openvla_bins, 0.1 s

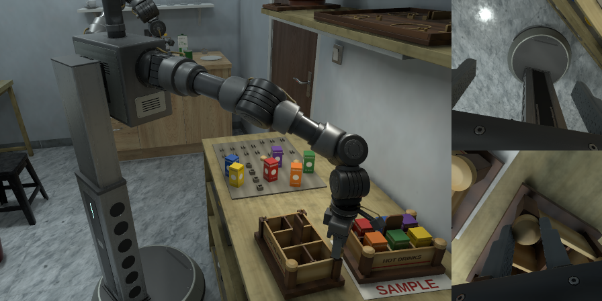R 300 263 892, 2 89 45, -51 40 -76, 29. L -300 -358 1572, 2 89 46, 69 31 -65, 110. Base. Camera 770, -2 -89 -46

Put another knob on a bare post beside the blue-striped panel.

128 131 129 128 128 128 0 128 128 128 128 128 128 255 128 128 128
